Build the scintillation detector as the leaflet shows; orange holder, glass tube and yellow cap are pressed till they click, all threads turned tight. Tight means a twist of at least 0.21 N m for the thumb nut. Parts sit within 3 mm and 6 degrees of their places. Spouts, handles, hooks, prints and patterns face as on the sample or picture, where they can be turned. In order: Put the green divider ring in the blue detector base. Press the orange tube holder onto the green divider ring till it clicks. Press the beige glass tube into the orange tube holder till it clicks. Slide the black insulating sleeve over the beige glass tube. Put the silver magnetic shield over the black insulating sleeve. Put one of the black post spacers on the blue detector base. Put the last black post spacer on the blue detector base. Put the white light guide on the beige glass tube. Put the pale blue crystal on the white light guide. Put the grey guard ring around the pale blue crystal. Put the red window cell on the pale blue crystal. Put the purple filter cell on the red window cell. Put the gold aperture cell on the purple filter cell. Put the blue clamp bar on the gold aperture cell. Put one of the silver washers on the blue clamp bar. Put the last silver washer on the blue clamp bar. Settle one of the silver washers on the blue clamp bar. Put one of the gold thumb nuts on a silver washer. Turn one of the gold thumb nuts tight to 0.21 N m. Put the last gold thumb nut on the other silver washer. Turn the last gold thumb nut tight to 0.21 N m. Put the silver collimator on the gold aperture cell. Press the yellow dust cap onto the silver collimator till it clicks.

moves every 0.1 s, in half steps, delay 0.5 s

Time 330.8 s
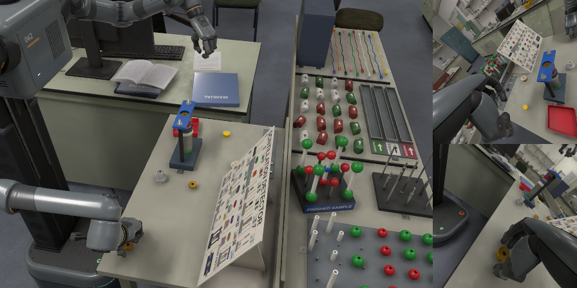C541 R437735402500600501525499597043t517517624i526576624m506577624r487541567e353668402 L489661555500600499437500577011t517473607i526435609m506456575r487460566e404648616

Rt500505500i500496500
Rt500504500i500496500m500495500
Rt500504500i500496500
Rt500504500i500496500m500495500
Rt500504500i500496500m500495500
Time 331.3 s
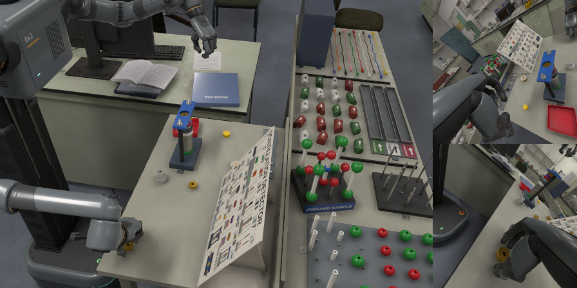C541 R437735402500600501526499597041t517518624i526576624m506576624r487541567e353668402 L489661555500600499437500577011t517473607i526435609m506456575r487460566e404648616

Rt500504500i500496500m500495500
Rt500499500i500496500m500501500
Rt500501500i500501500m500499500
Rt500506499i500499500m500497499r500500499
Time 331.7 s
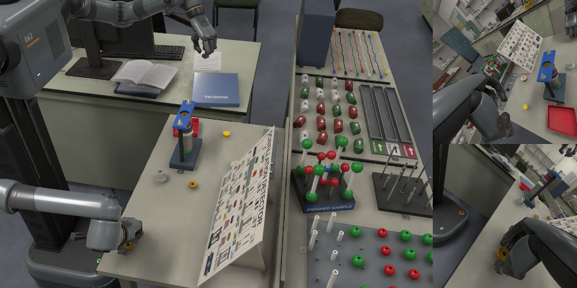C541 R437735402500600501526499597030t517524624i526570624m506569624r487541567e352668402 L489661555500600499437500577011t517473607i526435609m506456575r487460566e404648616

Rt501511497i500497499m500495498r500500497
R501488503500498500500t500507498i500497499m500497499
R503466507t500507498i500496499m500496499r500500497
R509444523500496500500t500507499r500500497
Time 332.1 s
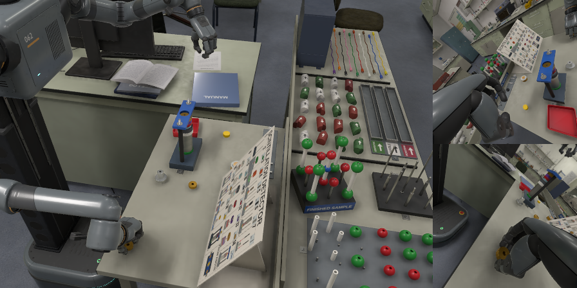C541 R437735402500600501526499597025t517525624i525566625m506566625r487541567e352668402 L489661555500600499437500577011t517473607i526435609m506456575r487460566e404648616

R517432547500490500500r500500497
R523430567500486500500t501509498m500495498r500500497
R528432578500484500500t501510498i500496499r500500497
R532436583500484500500t502511497i500495499m500494498e537504509
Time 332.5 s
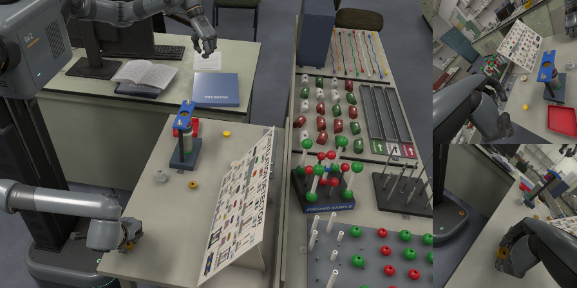C541 R437734402500600501525499597023t517527623i525567625m506566625r487541565e352668401 L489661555500600500437500577011t517473607i526435609m506456575r487460566e404648616

R533438586500484500500r500501497
R531440584502484501500
R531442584502482501500
R532442587500482500500t500510498r500501499
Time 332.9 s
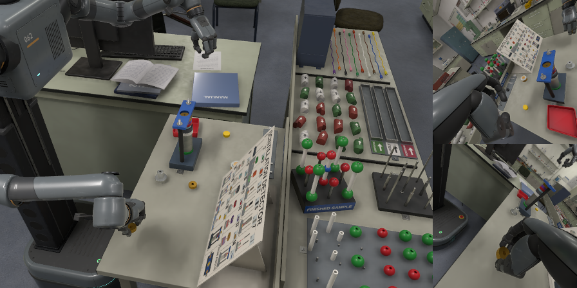C541 R440721411500600501519499598023t517527624i525566624m506566625r487541561e353667400 L489661555500600500437500577011t517473607i526435609m506456575r487460566e404648616

R532442587500484500500
R533444586502484501500
R533444586503482499500
R533444588501482498500
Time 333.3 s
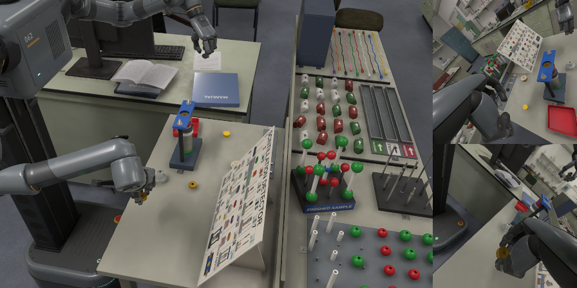C541 R447707429500600500507500600022t517527623i525566625m506565625r487541558e362667402 L489661555500600500437500577011t517473607i526435609m506456575r487460566e404648616

R533444588501482498500
R533446588500484500500e574470533
R533448588500484500500e576460530
R533454588502482501500e572460539
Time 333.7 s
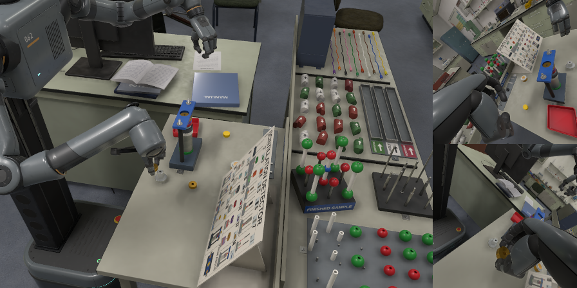C541 R454695447499600500494500600022t517527624i525566625m506565625r486542557e376666406 L489661555500600500437500577011t517473607i526435609m506456575r487460566e404648616

R535462589503482499500
R532480576501486498500 L500498500
R525506554501490498500
R512516529
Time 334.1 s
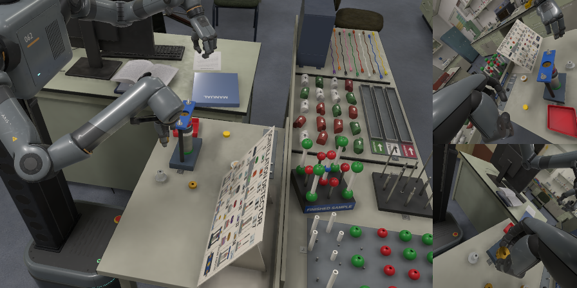C541 R462683466500600501480499598022t517527624i525566625m506565625r486542557e392661413 L489661555500600500437500577011t517473607i526435609m506456575r487460566e404648616

R503510509501498498500
R500502500
hold
hold
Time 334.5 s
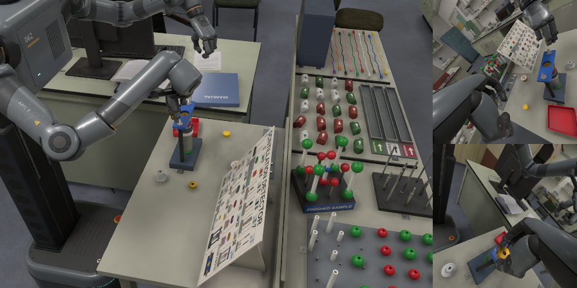C541 R469676485499600501468499595022t517527624i525566625m506565625r486542557e406653423 L489661555500600500437500577011t517473607i526435609m506456575r487460566e404648616

R500502500
R499506497
R500510496
R499510497
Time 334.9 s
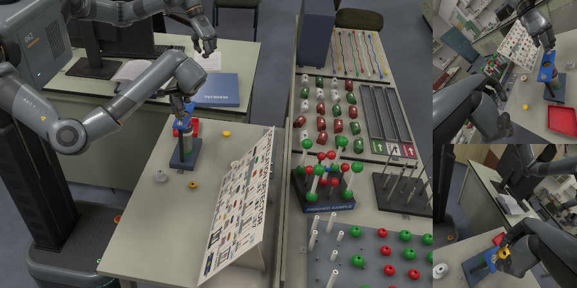C541 R471678488500600501466499594022t517527624i525566625m506565625r486542557e408653426 L489661555500600500437500577011t517473607i526435609m506456575r487460566e404648616

R500510500
R500510500t502511497
R500510500
R500510500
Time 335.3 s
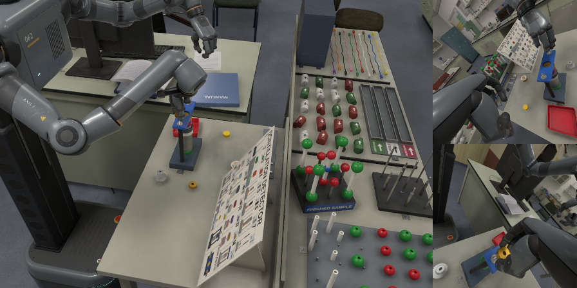C541 R471679488500600501466499594022t517527624i525566625m506565625r486542557e408653426 L489661555500600499437501577011t517473607i526435609m506456575r487460566e404648616

R500512500
R498512499
R498510499
R500506500
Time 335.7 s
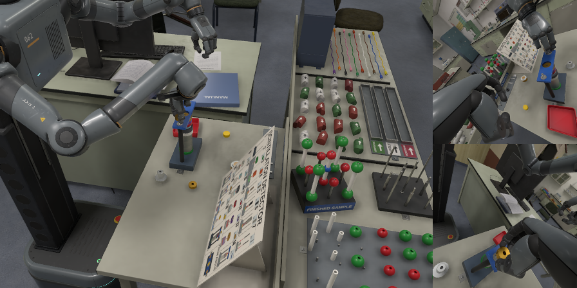C541 R471681488500600501466499594022t517527624i525566625m506565625r486542557e407654426 L489661555500600499437500577011t517473607i526435609m506456575r487460566e404648616

R500500500
hold
hold
hold
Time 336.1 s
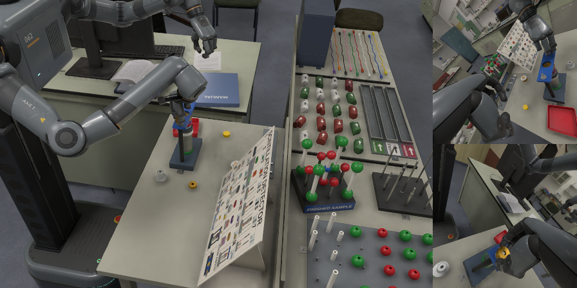C541 R471684488500600501466499594022t518527623i525566625m506565625r486542557e407655426 L489661555500600499437500577011t517473607i526435609m506456575r487460566e404648616

hold
R500500500
R500500500500510500500
R500500500500544500500
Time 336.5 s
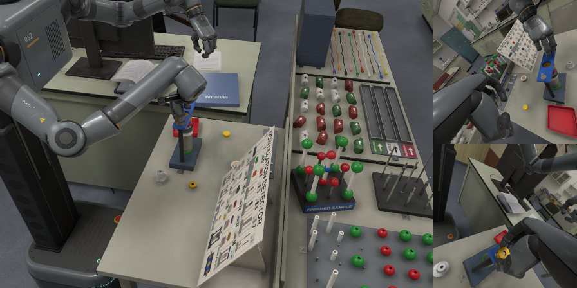C541 R471684488500600501466499594022t518527623i525566625m506565625r486542557e407655426 L489661555500600499437500577011t517473607i526435609m506456575r487460566e404648616

R500500500500576500500
R499500497501592498500
R499500497501586498500t500507498i500496499m500496498
R500500500501552498500t500502500i500499500m500499500
R500500500500518500500t500499500i500501500m500500499
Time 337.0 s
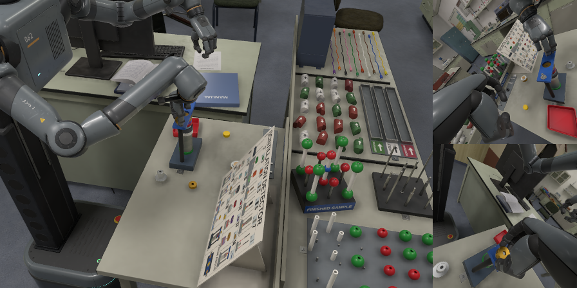C541 R471684488500600501468499595022t518527623i525566625m506565625r486542557e406655426 L489661555500600499437500577011t517473607i526435609m506456575r487460566e404648616

R501500498t501499500m500501500
Rt501498500i500502500m500502500
Rt500497500i500502500m500502500
Rt500494500i501506500m500507500r500499502
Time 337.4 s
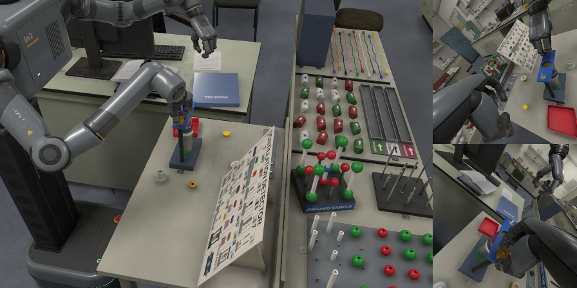C541 R471683488501600501527499596022t517528623i525567625m506566625r486542557e395664420 L489661555500600499437501577011t517473607i526435609m506456575r487460566e404648616

R500500500t499496500m500506500r500499505
Ri500503500r500499505
Rr500499506
Rt500499500r500499505
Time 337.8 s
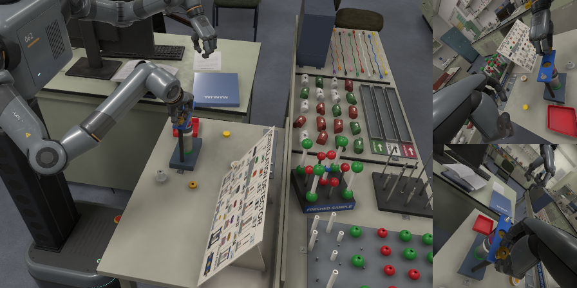C541 R471684488501600501535499594026t518525623i525568625m506567625r486542557e394665420 L489661555500600499437500577011t517473607i526435609m506456575r487460566e404648616

Rr500499504
hold
Rr500500501
hold
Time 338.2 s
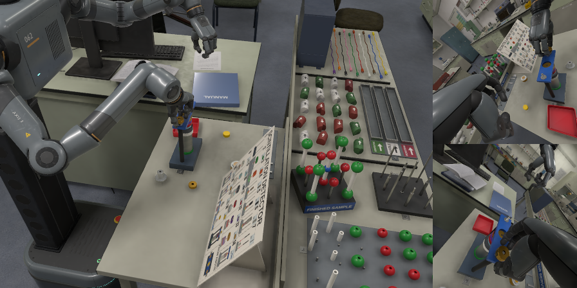C541 R471684488501600501535499594036t517521623i526574625m506573625r487541561e394665420 L489661555500600499437500577011t517473607i526435609m506456575r487460566e404648616

R500496500
R500480500
R498468499t500503500i500496500m500496500
R498476492t500505500i499494500m500495500
R498492484m500495500
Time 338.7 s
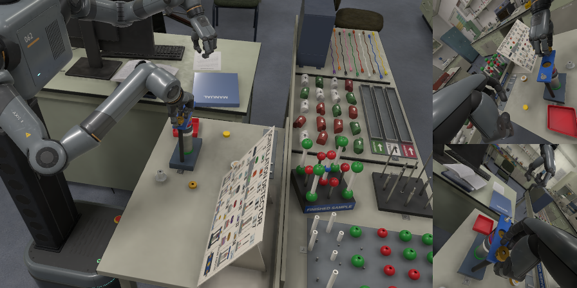C541 R471684488501600501535499594037t517520623i526573625m506574625r487540566e394665420 L489661555500600499437500577011t517473607i526435609m506456575r487460566e404648616

R498500482499500502500t500504500i499494500m500495500
R496500481t500504500i499494500m500495500
R498500482i499494500m500495500
R498500482t500504500i499494500m500495500
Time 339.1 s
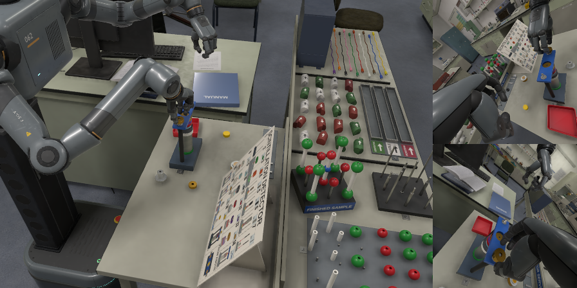C541 R471679488501600501535499594034t517521623i526571625m506572625r487540566e395664420 L489661555500600499437500577011t517473607i526435609m506456575r487460566e404648616

R498502482t500504500i499494500m500495500
R496504483501500503500t500504500i499494500m500494500
R498518492t500504500i499493500m500494500
R501528498500500500500t500504500i499494499m500494499
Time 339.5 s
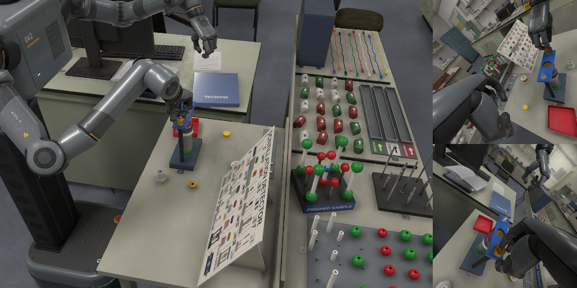C541 R470679484500600501535499594022t517526623i525564625m506565625r487540566e394663418 L489661555500600499437500577011t517473607i526435609m506456575r487460566e404648616

R502522508t500504500m500494500
R500508514t500504500m500495500
R485502519t500505500
R471502522t500505500
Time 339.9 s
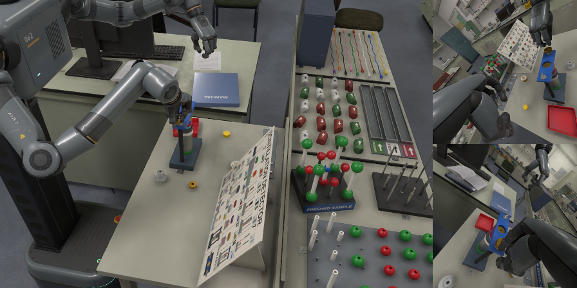C541 R470680480499600501535499594011t517531623i524557625m506559625r487540566e392663416 L489661555500600499437501577011t517473607i526435609m506456575r487460566e404648616

R463504528t500505500i500502501
R466506535i500502501
R480506542t500505498i500498500m500505503r500500499
R498508544t500506498r500500497
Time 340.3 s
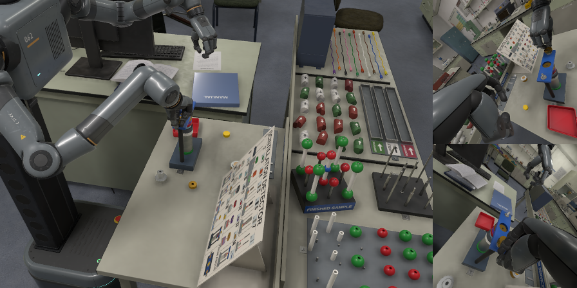C541 R470683482500600501535499594000t517535624i524549623m506550624r487540566e392664417 L489661555500600500437500577011t517473607i526435609m506456575r487460566e404648616

R517508537
R532506528i500498499r500500497
R540502516r500501498
R542500506m500500501r500501498
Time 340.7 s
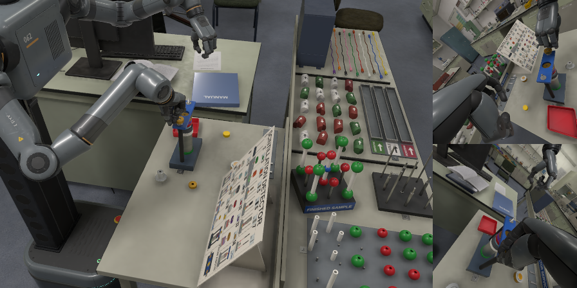C541 R464682486500600501535499594000t517538624i524552625m506544621r487540566e389666417 L489660554500600500437500578011t517473607i526435609m506456575r487460566e404648616

R540500497m500501500
R539500484t499509497i499493498m500497498 L500500496
R532502468t500515494i499489496m500494496r500500498
R523502458t500515493i499487495m500493496r500500497e499498494
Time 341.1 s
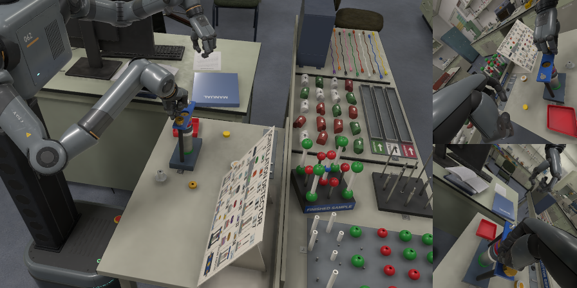C541 R467683494499600501534499594000t517539624i524551625m506548623r487540563e393666421 L489661555500600499437501577011t517473607i526435609m506456575r487460566e404648616

R512504453
R499504454r500501498
R487502461m500492497r500501498
R475500472t501512495i499488495m500496497 L496498502
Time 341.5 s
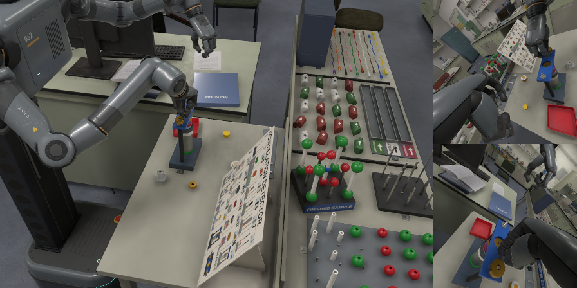C541 R474683494499600501534499594000t519544622i524554626m506549623r487541561e398663424 L489661555500600499437501577011t517473607i526435609m506456575r487460566e404648616

R463500488t502514494i499487495m500495497r500501499
R454500501r500501499
R451500516t502515494
R455500528 L496498507
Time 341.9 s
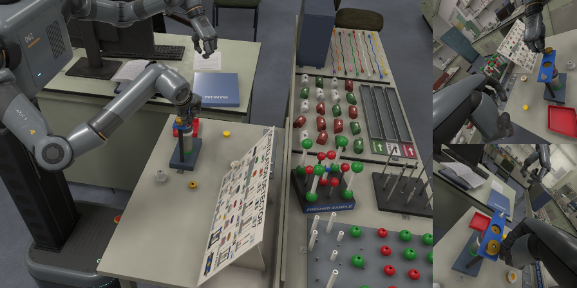C541 R477684485500600501535499594000t518545622i524554626m506547623r487542558e397663422 L489661554500600499437500577011t517473607i526435609m506456575r487460566e404648616

R467502533
R474506536t501508497i499493497m500501500r500501498
R487506539t499499500i500498499m500507504
R501506539m500508504r500499501
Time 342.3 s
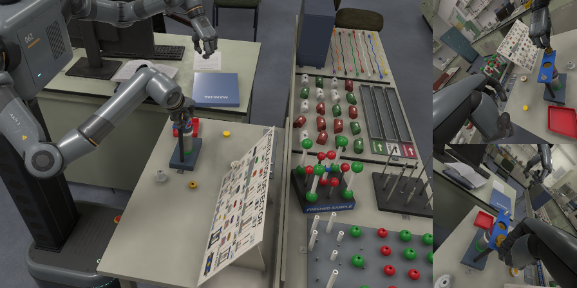C541 R471684481500600501535499594000t517543622i524551625m506546622r486543557e392665418 L489661554500600500437500578011t517473607i526435609m506456575r487460566e404648616

R519506534r500498503
R533506526t499500499i500498499m500508504r500498504 L506502502
R544504517r500499504 L507504500
R550506504t500499499m500504503
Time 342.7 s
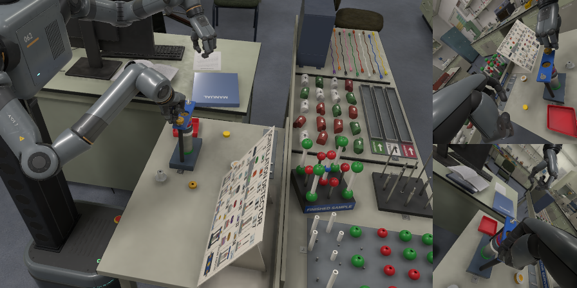C541 R464683487500600501535499594000t518543622i524553625m506542620r486544555e389667418 L489661555500600499437501577011t517473607i526435609m506456575r487460566e404648616

R542504494
R534500481t499502499i500495498r500500501 L499498494
R523500467t500508497i499491497m500497498
R517502459t500512495i499489496m500494497r500500499
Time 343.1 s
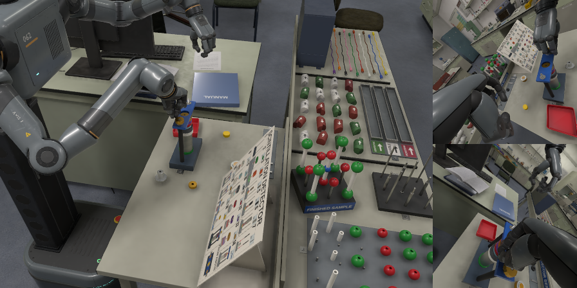C541 R467683495500600501534499594000t518542622i524553625m506546621r487542558e393666422 L488660556501600499437501577011t517473607i526435609m506456575r487460566e404648616

R509504453t501510495r500501497
R501502458t501508496i499489496m500495497 L500500496
R497500475t500501499i499494498m500498499r500501497
Rt501509496i499489496m500497498r500501498 L497498501
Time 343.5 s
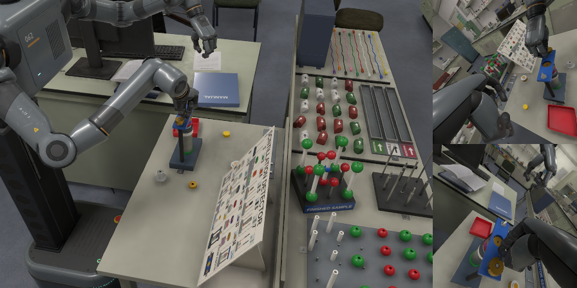C541 R475683494499600501534499594000t519545620i524554625m506549624r487541561e398663425 L489661555500600499437501577011t517473607i526435609m506456575r487460566e404648616

R496500502t501511495i499488495m500496497 L498498503
hold
R494500498t501512496
R483500489m500496498
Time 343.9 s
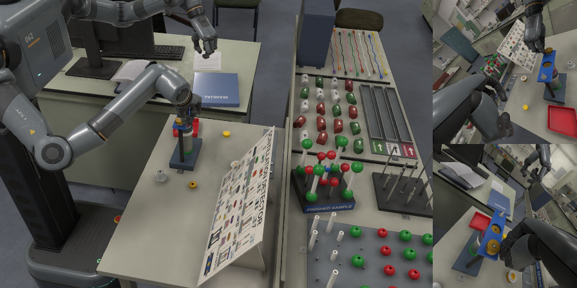C541 R477684485500600501535499594000t518545620i524555625m506547623r487542558e397663421 L489661554500600500437500577011t517473607i526435609m506456575r487460566e404648616

R471500482
R460500488t500503499i499492498m500499500r500501498
R449502505t499495501i500496499m500503501
R446500520i500498500r500499501
